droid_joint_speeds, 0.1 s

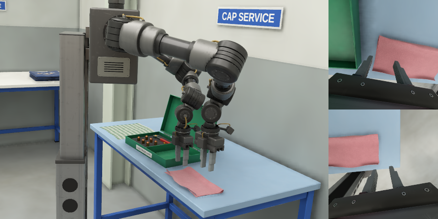R joints 83 40 -123 116 -58 -20 -47, 395 -281 132, 0 0 -100, 49 -87 0, 32. L joints 62 -4 -109 89 -70 -28 20, 347 -28 54, 1 -5 -100, 32 -95 5, 56. Torso joints 927. Base. Camera 39 -1606 659, 13 96 -23, 99 -13 5

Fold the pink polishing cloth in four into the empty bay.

[0.00, 0.01, 0.00, 0.00, 0.00, 0.00, -0.01, 0.71, -0.17, -0.02, -0.11, -0.22, 0.21, -0.08, -0.22, 0.49, -0.001, 0.000, 0.000, 0.00]
